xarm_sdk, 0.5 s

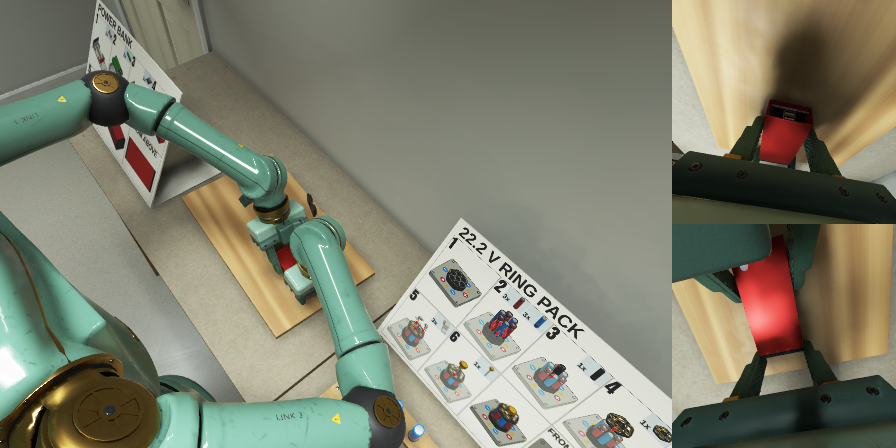R 446 -170 29, 2 7 -100, 97 -23 1, 50. L 465 -87 34, -9 -37 -92, 97 -24 0, 53. Base. Camera 140 -449 878, 45 34 -83, 64 -76 3
right.set_servo_cartesian([446.0, -169.7, 29.1, 179.7, -4.4, 77.0])
right.set_gripper_position(383)
left.set_servo_cartesian([465.4, -86.6, 33.5, -180.0, 22.3, 76.0])
left.set_gripper_position(410)
base.move(0.0, 0.0, 0.0)

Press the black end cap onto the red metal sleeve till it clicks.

right.set_servo_cartesian([445.3, -169.6, 27.9, 179.7, -4.3, 76.8])
right.set_gripper_position(270)
left.set_servo_cartesian([464.3, -87.8, 36.6, -180.4, 22.0, 75.9])
left.set_gripper_position(512)
base.move(-0.1, -0.2, 0.0)
